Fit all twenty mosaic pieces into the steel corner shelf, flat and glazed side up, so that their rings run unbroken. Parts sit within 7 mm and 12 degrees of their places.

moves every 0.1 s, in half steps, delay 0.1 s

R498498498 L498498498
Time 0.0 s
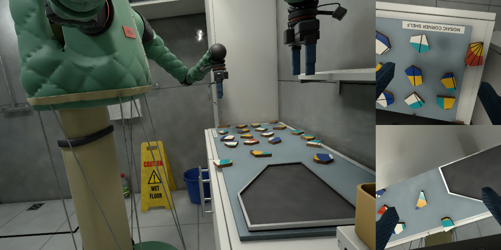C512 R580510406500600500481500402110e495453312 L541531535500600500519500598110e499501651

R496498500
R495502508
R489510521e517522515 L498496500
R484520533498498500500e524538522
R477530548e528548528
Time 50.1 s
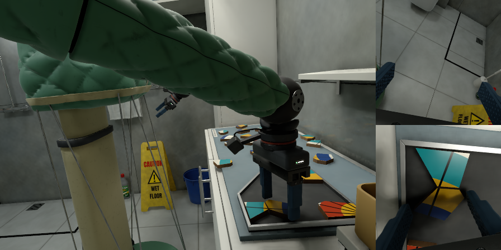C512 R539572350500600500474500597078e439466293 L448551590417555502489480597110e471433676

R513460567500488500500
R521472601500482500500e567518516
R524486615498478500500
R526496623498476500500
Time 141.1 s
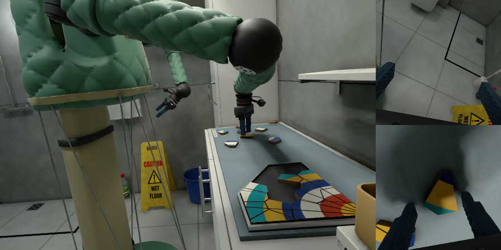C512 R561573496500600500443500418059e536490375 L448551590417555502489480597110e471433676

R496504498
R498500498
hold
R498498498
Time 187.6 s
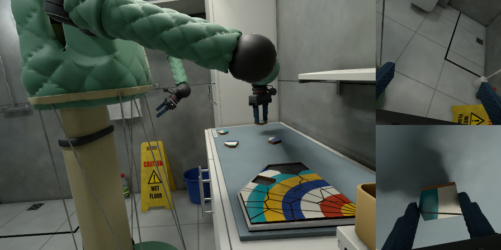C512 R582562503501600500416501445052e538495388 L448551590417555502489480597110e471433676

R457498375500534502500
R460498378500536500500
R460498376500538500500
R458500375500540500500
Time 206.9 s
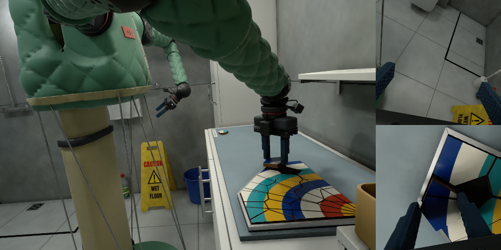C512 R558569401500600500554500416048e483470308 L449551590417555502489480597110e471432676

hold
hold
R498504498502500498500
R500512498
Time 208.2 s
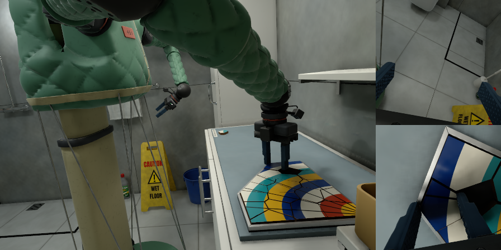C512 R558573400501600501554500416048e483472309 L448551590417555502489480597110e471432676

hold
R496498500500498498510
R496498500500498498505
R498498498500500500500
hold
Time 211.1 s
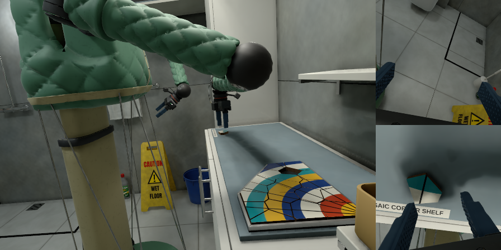C512 R538567519500600500531500405058e537500392 L448551591417555502489480597110e471433676

R496516506
hold
R498498498
hold
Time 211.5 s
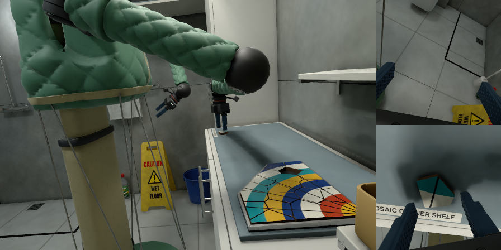C512 R538570521500600500531500405058e537502395 L448551590417555502489480597110e471433676

hold
R498504498500500498500
R498512496
R498516494
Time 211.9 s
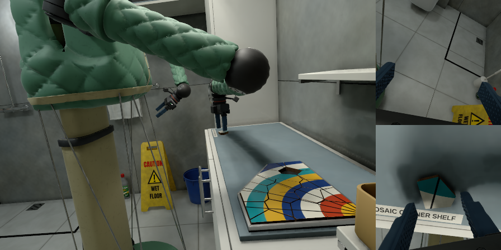C512 R538571521500600500531500405058e537503396 L448551590417555502489480597110e471433676

R498514496
R498510498
R498504500
hold
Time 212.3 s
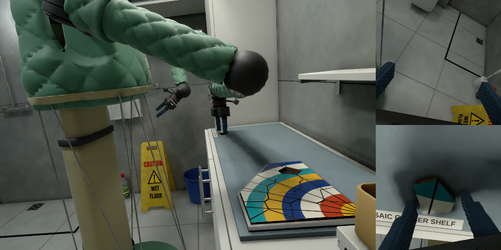C512 R538574521500600500531500405058e536504396 L448551590417555502489480597110e471433676

R498498498
hold
hold
R498498498500500500478
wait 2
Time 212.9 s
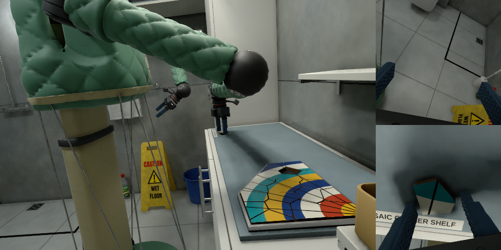C512 R538575521500600500531500405058e536504396 L448551590417555502489480597110e471433676

hold
hold
hold
R498482498
R500464494
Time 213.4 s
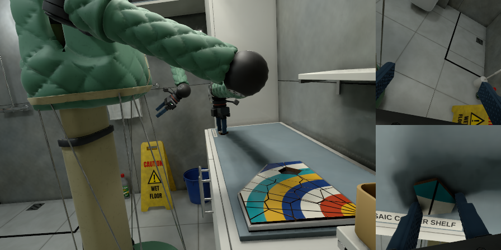C512 R538575521500600500531500405044e536504396 L448551590417555502489480597110e471433676

R504446472500508500500e503484478
R506440441500516500500
R514454407500522500500
R518478383500526500500
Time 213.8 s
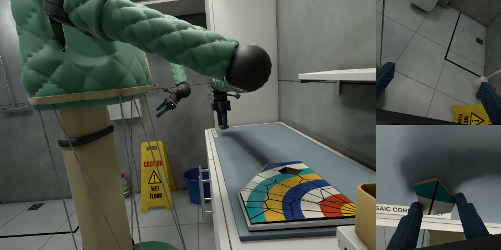C512 R539565515500600500525500403044e536500389 L448551591417555502489480597110e471433676

R521492368500532500500
R519496370500534500500e448494389
R521498368498534500500e443494392
R522498372498534500500
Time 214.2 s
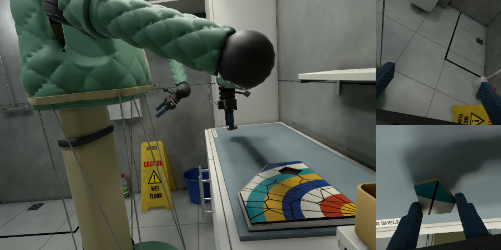C512 R543562489501600501503501400044e527497364 L448551590417555502489480597110e471433676

R522498372500538500500
R521498370500540500500
R521498368500540500500
R520498372500538500500
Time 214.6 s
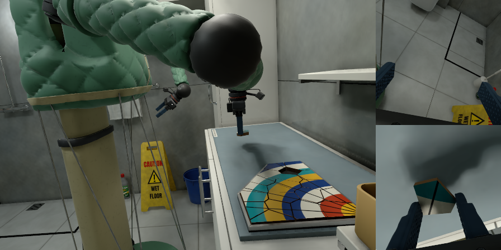C512 R548562461500600500475500403044e512494341 L448551590417555502489480597110e471432676

R521498370500538500500
R521498370498536500500
R522498372498534500500
R521498370500534500500
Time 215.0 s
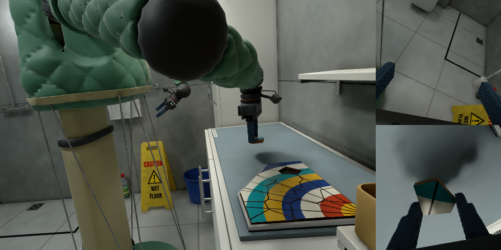C512 R553562434500600500450500414044e496489323 L448551590417555502489480597110e471432676

R521498368500532500500
R521498372500530500500
R518506383500526498500
R517516393498520498500
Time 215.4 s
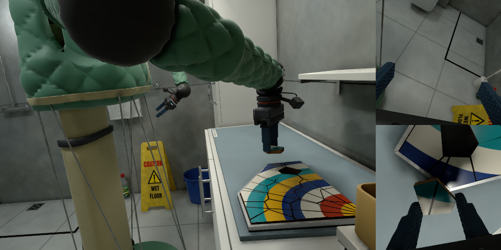C512 R558563406500600500431500428044e480483310 L448551590417555502489480597110e471432676

R510526433498512500500
R504530472500506500500
R500520494
R498506498
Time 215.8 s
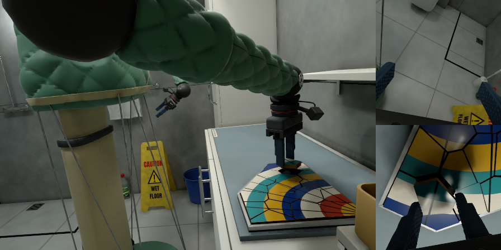C512 R561568391500600500423500436044e473482307 L448551590417555502489480597110e471432676

hold
hold
R496504498
R498510500
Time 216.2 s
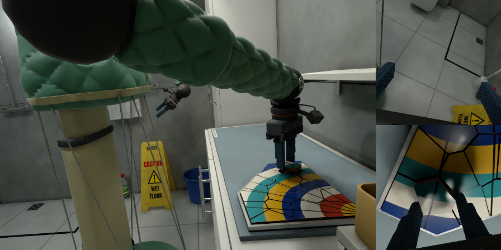C512 R561569391500600500423500436044e472482306 L448551590417555502489480597110e471432676

R498510500
R498510500
R498508498
R498504498
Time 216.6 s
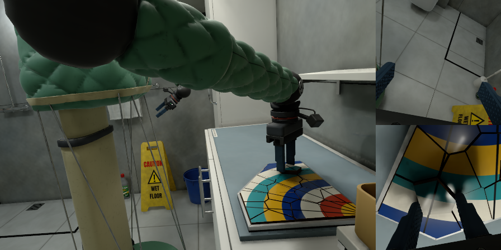C512 R561571391500600500423500436044e472483307 L448551590417555502489480597110e471432676

hold
R496500498
hold
hold
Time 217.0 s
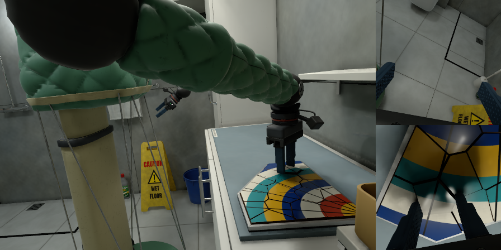C512 R561572391500600500423500436044e472483307 L448551590417555502489480597110e471432676

hold
R498498500500500500510
R498498500500500500505
hold
hold
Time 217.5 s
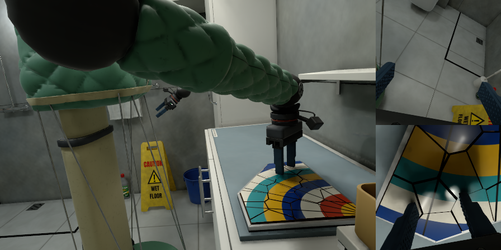C512 R561572391500600500423500436049e473484307 L448551590417555502489480597110e471432676

hold
hold
R498486498
R498470498e506484498
R498444498
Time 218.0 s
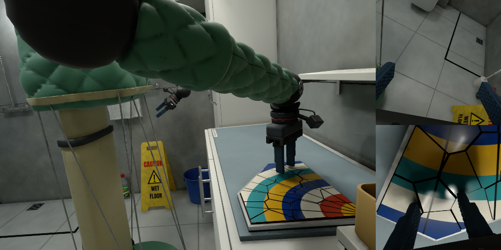C512 R561571391500600500423500436049e472483307 L448551590417555502489480597110e471432676

R498418498
R498398498
R498384500502500500500
R498388500
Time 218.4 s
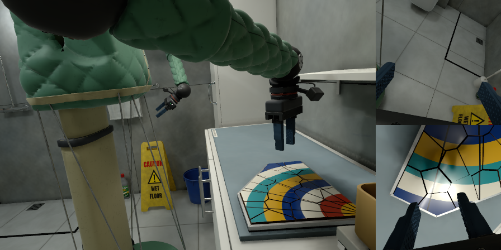C512 R561553391500600500423500436049e472476305 L448551590417555502489480597110e471432676

R500396498
R498424498
R498452498
R498476498
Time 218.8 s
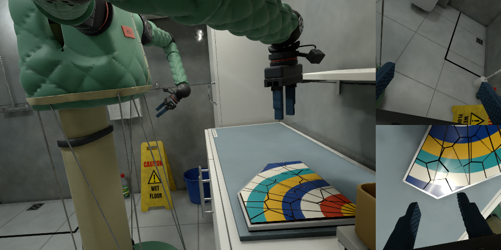C512 R561534391500600501423501436049e471469302 L448551590417555502489480597110e471432676

hold
hold
hold
hold
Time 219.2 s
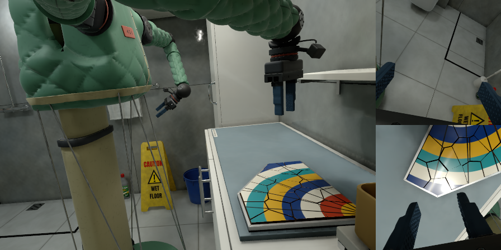C512 R561532391500600500423500436049e471468302 L448551590417555502489480597110e471432676

hold
hold
hold
hold
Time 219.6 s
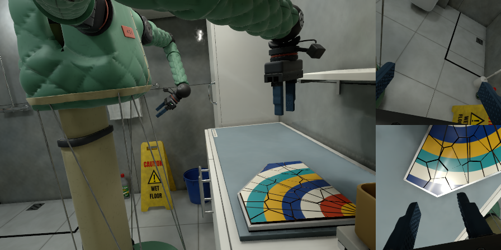C512 R561532391500600500423500436049e471468302 L448551590417555502489480597110e471432676

hold
hold
hold
hold
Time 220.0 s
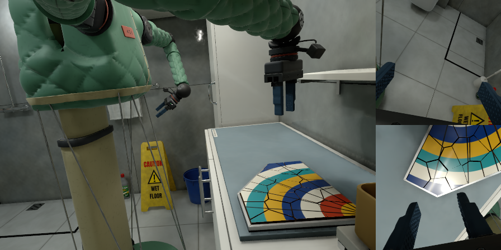C512 R561532391500600500423500436049e471468302 L448551590417555502489480597110e471432676

done
